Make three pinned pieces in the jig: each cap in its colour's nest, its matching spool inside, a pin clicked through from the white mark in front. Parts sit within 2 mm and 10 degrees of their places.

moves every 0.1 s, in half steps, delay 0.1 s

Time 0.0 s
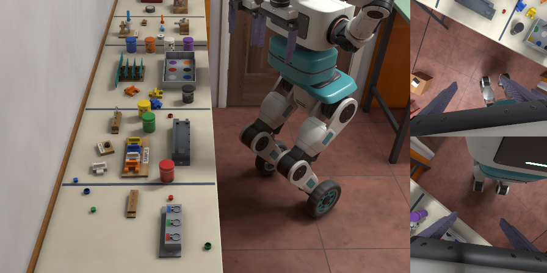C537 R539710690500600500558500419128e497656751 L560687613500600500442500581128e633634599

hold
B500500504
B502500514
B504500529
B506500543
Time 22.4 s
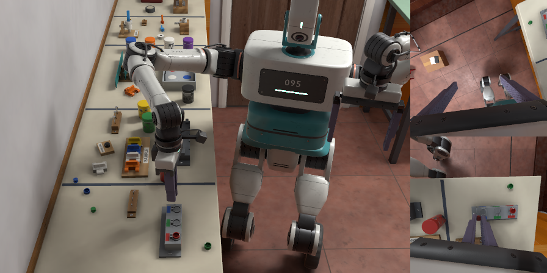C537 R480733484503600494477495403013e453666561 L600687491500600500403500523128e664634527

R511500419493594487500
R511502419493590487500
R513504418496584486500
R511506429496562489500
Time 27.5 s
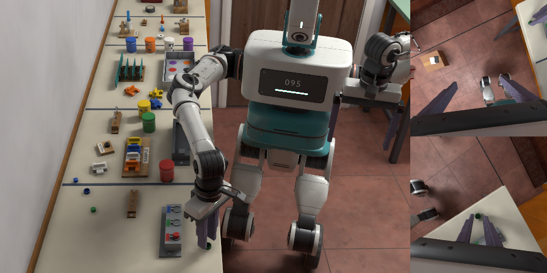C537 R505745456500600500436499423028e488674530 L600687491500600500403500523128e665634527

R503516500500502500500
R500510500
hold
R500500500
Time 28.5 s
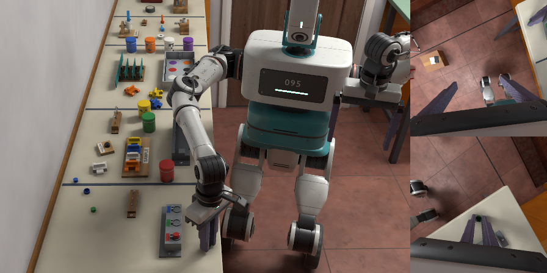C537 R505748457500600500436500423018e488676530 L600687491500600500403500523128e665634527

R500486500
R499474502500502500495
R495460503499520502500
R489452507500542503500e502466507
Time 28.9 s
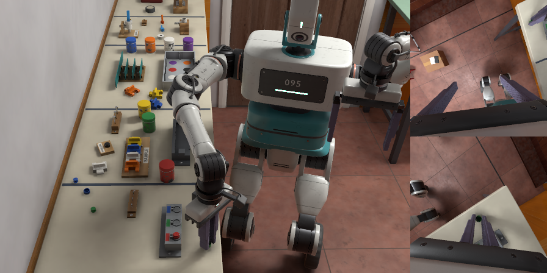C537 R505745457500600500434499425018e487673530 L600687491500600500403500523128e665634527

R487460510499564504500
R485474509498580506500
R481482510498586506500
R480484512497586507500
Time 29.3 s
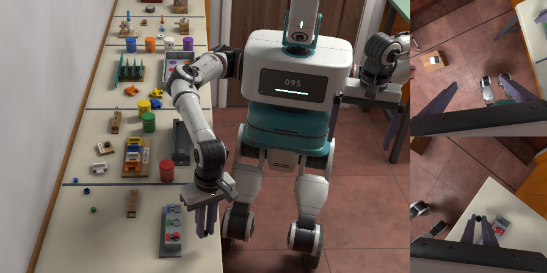C537 R502737459496600500406496467018e487667532 L600687491500600500403500523128e665634527

R480488515494586508500
R480492515492586507500
R476494514492586507500
R477498515492586507500e494480513
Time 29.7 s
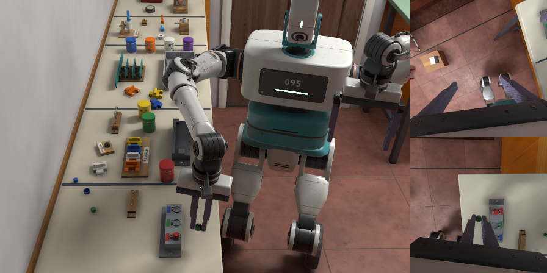C537 R497735462490600499405491530018e484663535 L600687491500600500403500523128e665634527

R476500517489588507500e493476515
R476500517488588506500
R477500515488586506500e484492513
R477502515488584506500e484498510
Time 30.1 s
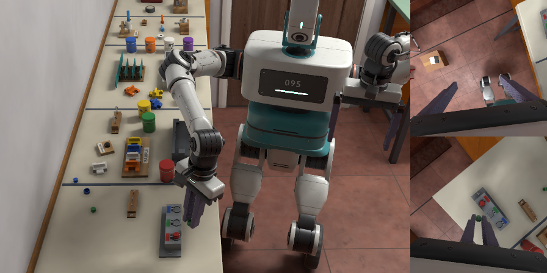C537 R492734465485599499444492582018e481659538 L600687491500600500403500523128e664634527

R475504518488580506500e481496513
R471506520488568506500e473502514
R476512517492540504500e474506513
R483520512497514500500e481508508
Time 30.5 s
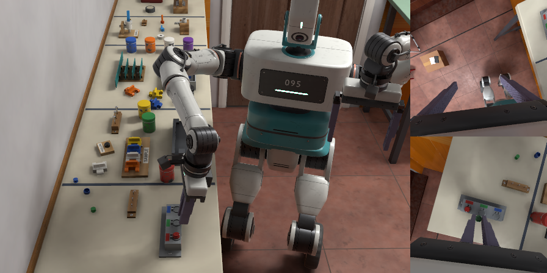C537 R487735469481598499494500600018e476659541 L600687491500600500403500523128e664634527

Re492504504
R499504502
hold
hold
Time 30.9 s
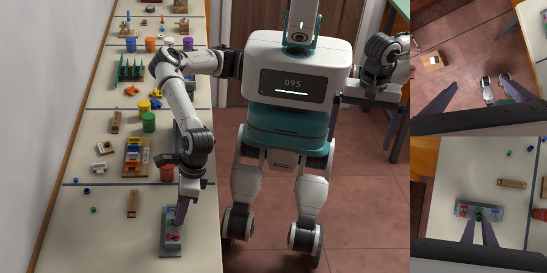C537 R485738470481598499497500600018e475660541 L600687491500600500403500523128e664634527

R494504501
R490506500502502501500
R490508500501502506500
R497506500500500510500
R500504500499500504500
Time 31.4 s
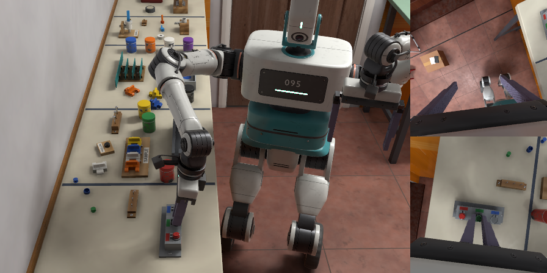C537 R484739470480598500498500600018e475660541 L600687491500600500403500523128e664634527

R503502500499500492500
R501504498501500480500
R500502500500500474500
R499502502500500474500
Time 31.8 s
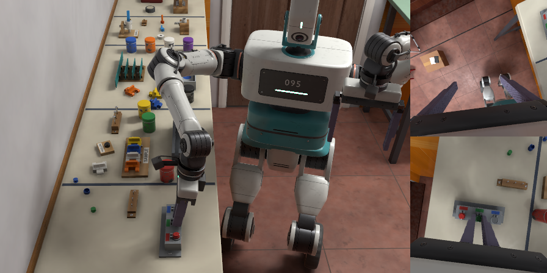C537 R484740470486599500497500600018e472662542 L600687491500600500403500523128e664634527

R498502499500500477500
R498502499501500486500
R500500500
hold
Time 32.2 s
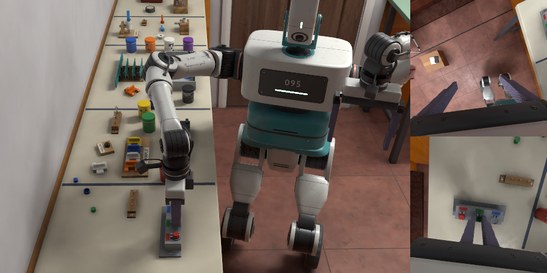C537 R484740470500600500498500600018e469665543 L600687491500600500403500523128e664634527

hold
hold
R500502500500500500510
R500502500500500500508
hold
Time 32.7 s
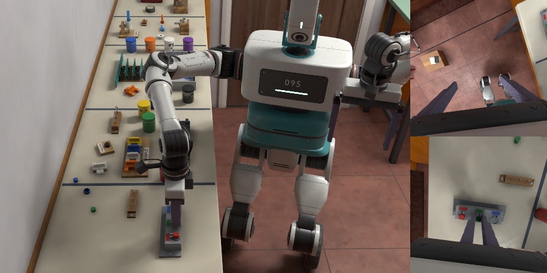C537 R484740470500600500498500600018e469665543 L600687491500600500403500523128e664634527

hold
hold
hold
hold
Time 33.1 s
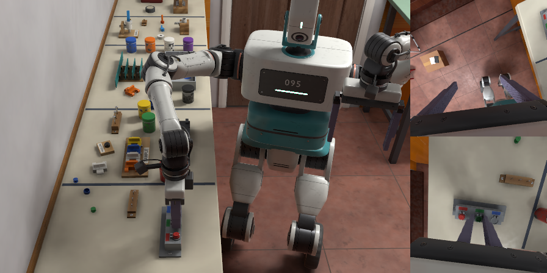C537 R484740470500600500498500600026e469665543 L600687491500600500403500523128e664634527

hold
R496488502
R487476503500496500500
R462470508503484503500
R439474515507466508500
R435484517511444512500
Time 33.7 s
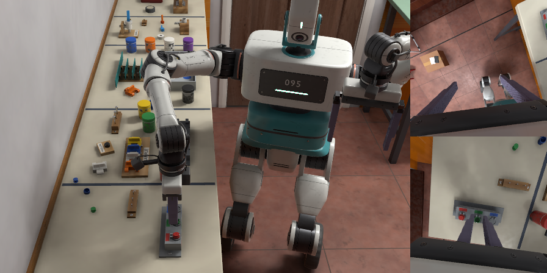C537 R478735471498600502489498599026e468663545 L600687491500600500403500523128e664634527

R441494516517426514500
R443498516523420513500
R442498515524420512500
R441500516526420509500
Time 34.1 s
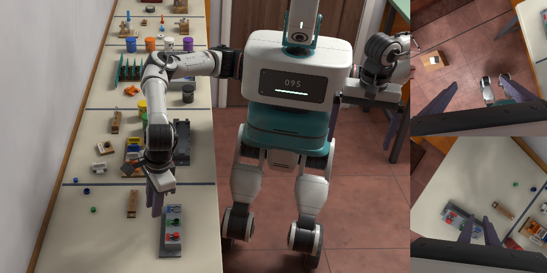C537 R465734475486598511441483579026e470665543 L600687491500600500403500523128e664634527

R442500517531420507500
R443498516532420505500
R442498515534422502500
R442498515538424500500
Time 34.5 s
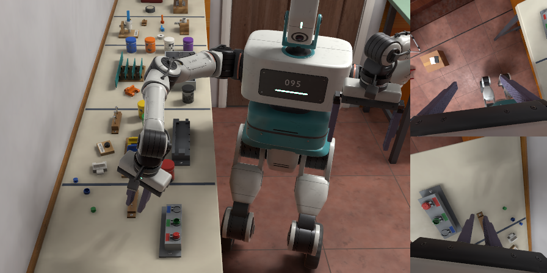C537 R452733479473594520409468526026e473668540 L600687491500600500403500523128e664634527

R443498516541424500500
R443498516542424498500
R443498516545428495500
R445504514549430493500
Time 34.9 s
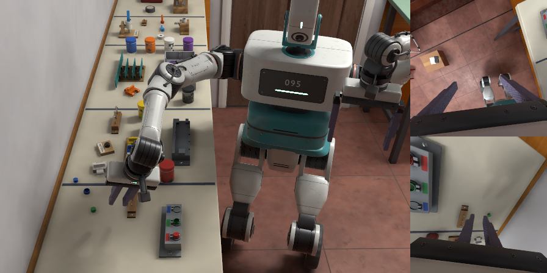C537 R440733482460587529411471464026e476672537 L600687491500600500403500523128e664634527

R446512513549432493500
R449528512542444493500
R458544510533458494500
R475544505521476496500
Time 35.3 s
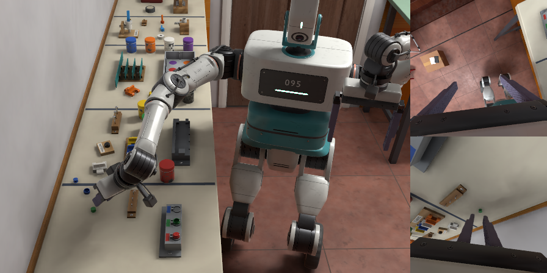C537 R428737485449578536436495423026e478679534 L600687491500600500403500523128e664634527

R490532502
R498516499
R500506500
hold
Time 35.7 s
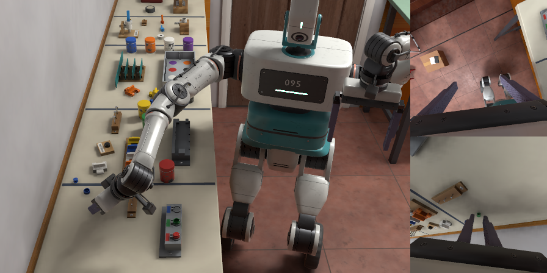C537 R426743486447576538442500419026e478682533 L600687491500600500403500523128e664634527

hold
R497502500495500493500
R495504503490500487500
R492504507480502474500
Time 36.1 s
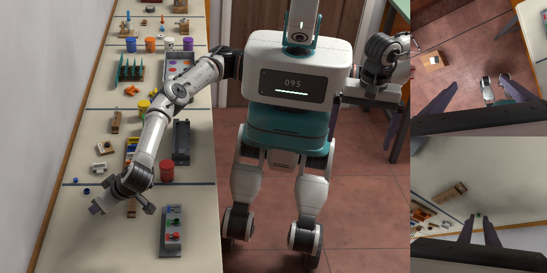C537 R426744486450579536442500419026e475680535 L600687491500600500403500523128e664634527

R493506505473500460500
R495508503467500452500
R497508503465500451500
R497506503467500455500
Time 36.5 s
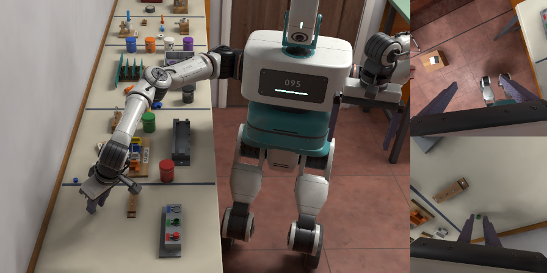C537 R425745487476595517442500419026e459676549 L600687491500600500403500523128e665634527

R496506502472500462500
R495510503483500476500
R493512505493500489500
R497508503498500496500
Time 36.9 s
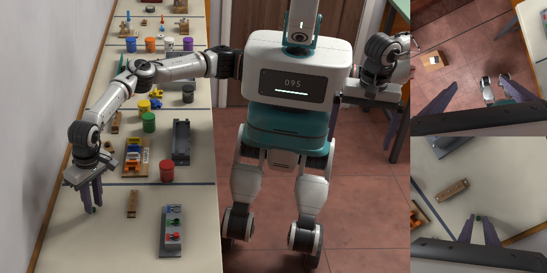C537 R424747487499600500442500419026e453678557 L600687491500600500403500523128e665634527

hold
hold
hold
R500500500500500500483
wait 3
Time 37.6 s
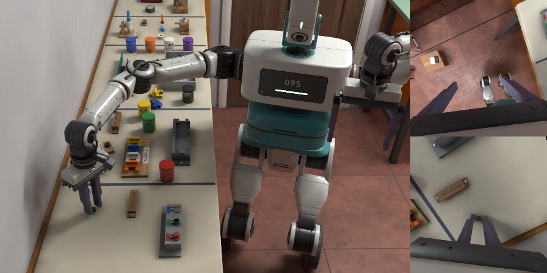C537 R423747488500600500442500419026e452678557 L600687491500600500403500523128e664634527

hold
hold
R500494500
R500480500
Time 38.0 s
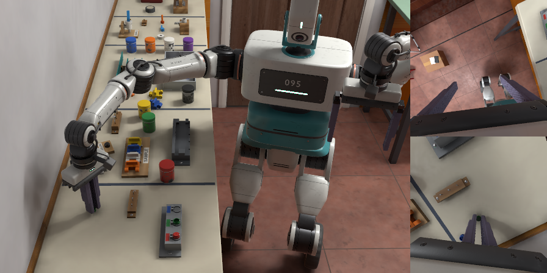C537 R423747488500600500442500419013e453678557 L600687491500600500403500523128e664634527

R511460496500506500500
R528440491503514500500
R554438484506532499500
R579458476507556498500
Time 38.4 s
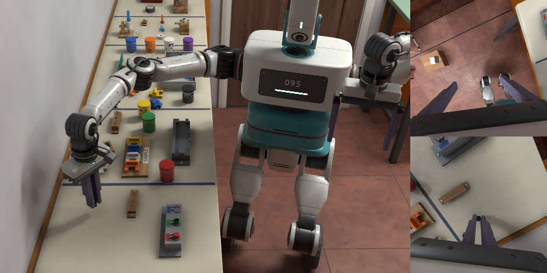C537 R427737486500600501435501424013e455673555 L600687491500600500403500523128e664634527

R594480473508572499500
R598492471511576499500
R602498472511576499500
R602502469510578500500
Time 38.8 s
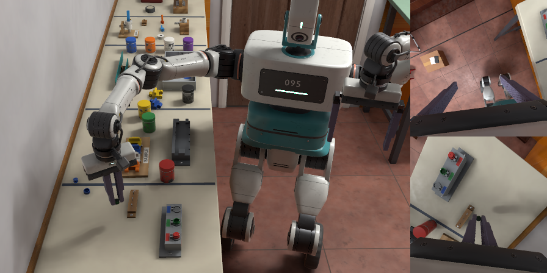C537 R448733480503600507406505466013e462671548 L600687491500600500403500523128e664634527

R601502471510578503500
R601500471512576504500
R598500471512570504500
R591504473510558503500
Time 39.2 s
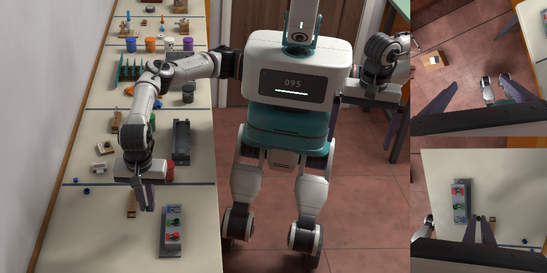C537 R467733475506599512401504516013e469670541 L600687491500600500403500523128e664634527

R572508478506540502500
R547512487502518501500
R523510493
R508506496500500500500
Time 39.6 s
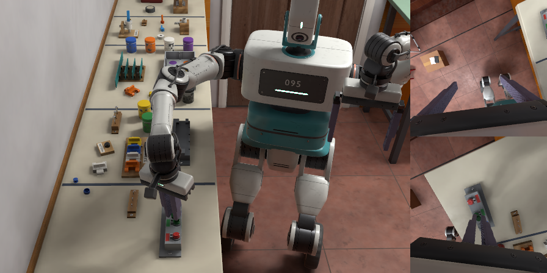C537 R483735470508599515411500545013e478672535 L600687491500600500403500523128e664634527

hold
hold
hold
hold
R498504499
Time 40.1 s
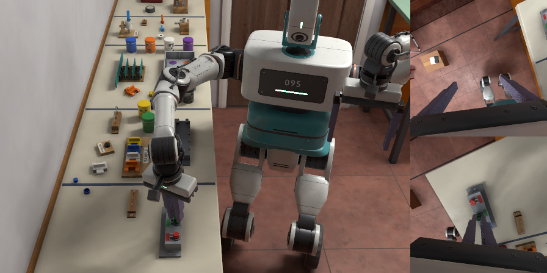C537 R484736470508599515411500545013e479672535 L600687491500600500403500523128e664634527

R498508499
R498508499497500500500
R498504499495500503500
R498500499489500507500e474478523
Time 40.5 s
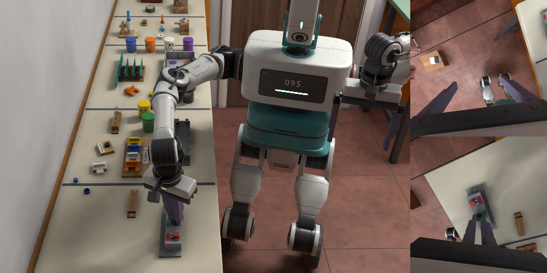C537 R483737470507599514411500545013e477672536 L600687491500600500403500523128e664634527

R500502500484500507500
R499502502482500509500
R502502501484500507500
hold
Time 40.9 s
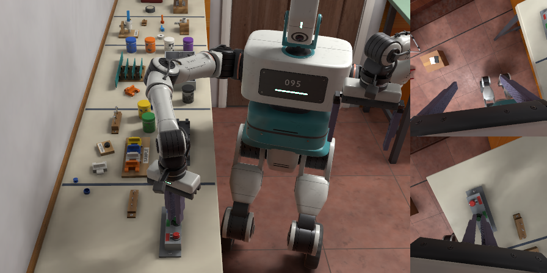C537 R484737470500600501411499545013e469667542 L600687491500600500403500523128e664634527

R502500501497500500500
hold
hold
R500502500
R500504500
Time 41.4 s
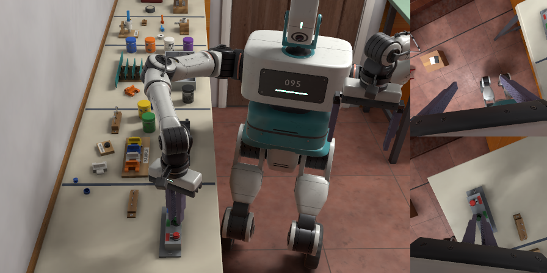C537 R484737470500600500411500545013e469667543 L600687491500600500403500523128e664634527

R500504500
R500504500500500500511
hold
hold
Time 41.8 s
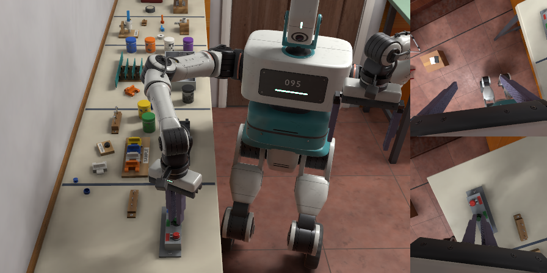C537 R484738470500600500411500545013e469667543 L600687491500600500403500523128e664634527

hold
hold
hold
R491494505500500500504
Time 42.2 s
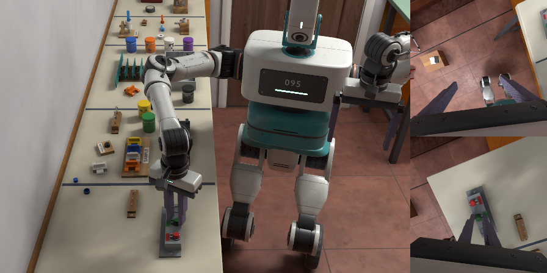C537 R484738470500600500411500545024e469667543 L600687491500600500403500523128e664634527

R477488512500496500500
R453486523500480500500
R430490536500460500500
R414494546500440500500
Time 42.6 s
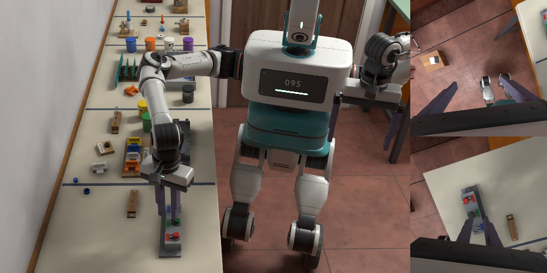C537 R474736475500600500405500531028e462667549 L600687491500600500403500523128e664634527

R408498549500424500500
R407500551500416500500
R407502551500414500500
R408500549502414501500e468508549
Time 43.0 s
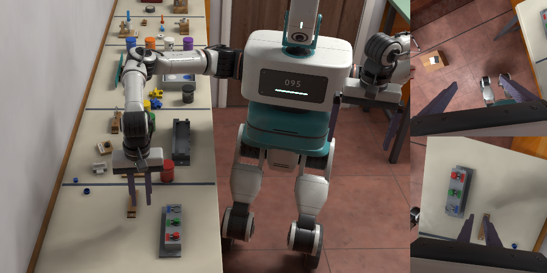C537 R454736486500600499404500472028e452670562 L600687491500600500403500523128e665634527

R408500549502414501500e473506543
R406500550502416501500
R406500550502416501500
R408502549500414500500
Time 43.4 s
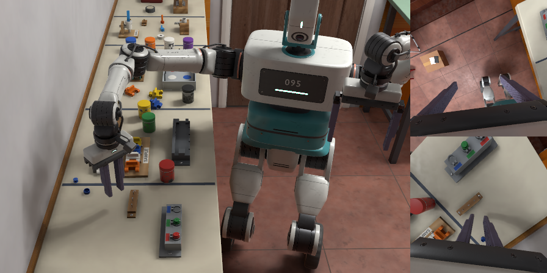C537 R434736497500600500439500421028e446672571 L600687491500600500403500523128e665634527

R410506548500418500500
R418520544502436501500
R431534537502460501500
R460538521502480501500
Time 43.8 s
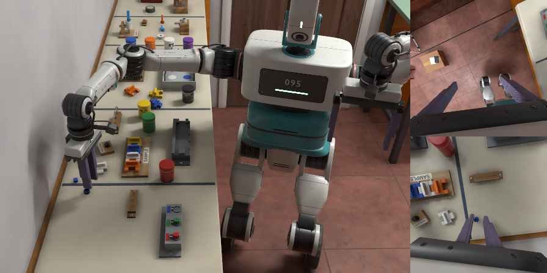C537 R416740506500600500482500402028e443676576 L600687491500600500403500523128e665634527

R484532507
R496516502
hold
hold
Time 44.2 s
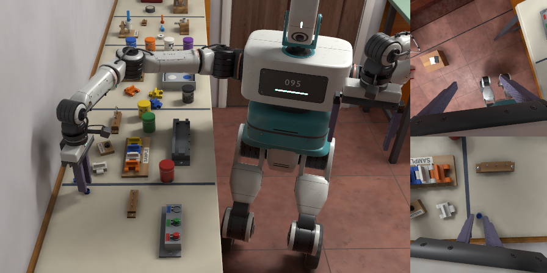C537 R414744507500600500485500401028e443677577 L600687491500600500403500523128e665634527

R501500498
R501502498
R504510498500498500500
R504518498500496500500
R504520498
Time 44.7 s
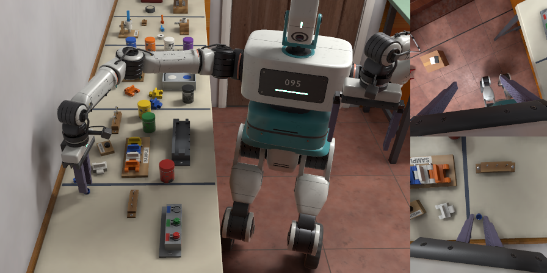C537 R414745507500600500486500401028e443678577 L600687491500600500403500523128e665634527

R501518498
hold
hold
hold
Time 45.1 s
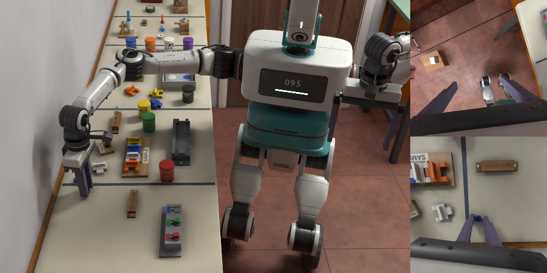C537 R415748507500600500486500401028e443679577 L600687491500600500403500523128e665634527

hold
R500500500500500500485
hold
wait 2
R500498500
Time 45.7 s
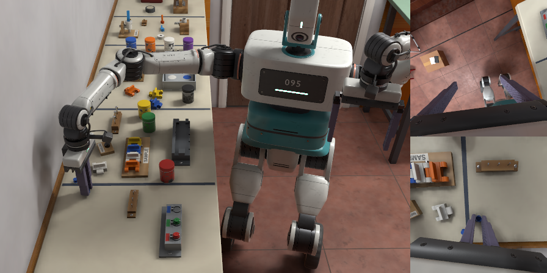C537 R415748507500600500486500401018e443679577 L600687491500600500403500523128e665634527

R501488498
R504472498500502500495
R518450494500514500500
R536436488499530502500e506468499
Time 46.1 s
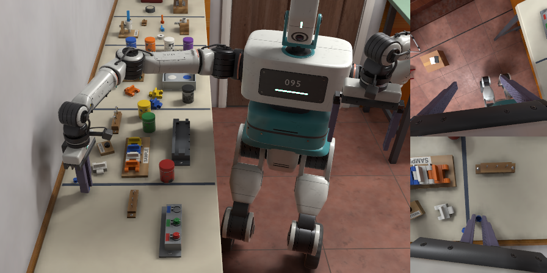C537 R416742506500600500482500402018e443677577 L600687491500600500403500523128e665634527

R549448483499554504500
R559470481499576504500
R562488478497586503500
R563496476496588505500
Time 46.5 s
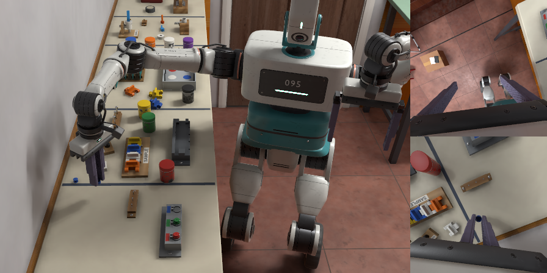C537 R427735503496600500443498418018e444673577 L600687491500600500403500523128e664634527

R564500478496590505500
R563500479493590505500e509484486
R562500478492590504500
R563500479492590504500
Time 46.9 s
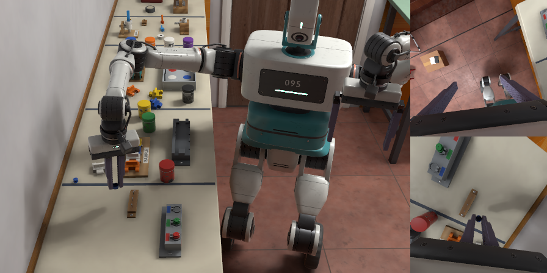C537 R442734497492600500403492479018e446669573 L600687491500600500403500523128e664634527

R564500478492588504500
R563500476491588505500
R564500478489588504500e521480471
R563500479488588506500
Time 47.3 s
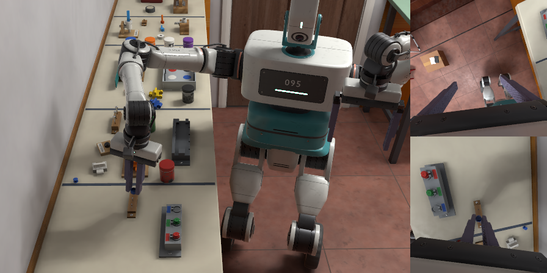C537 R454734493488599499407489536018e449667568 L600687491500600500403500523128e664634527

R563498479488588506500
R562500478486588504500
R563502476485588503500
R564502478486586504500
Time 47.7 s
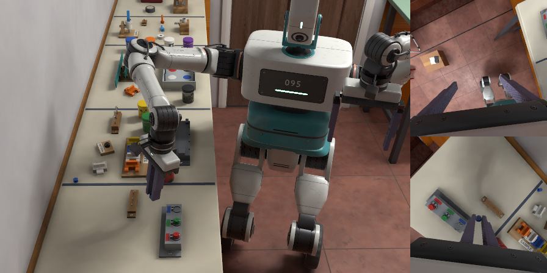C537 R470735488483599499456494590018e456663559 L600687491500600500403500523128e664634527

R570504477487572503500e541480459
R570510477490554502500e542486457
R551514482493530502500
R528518491497512500500
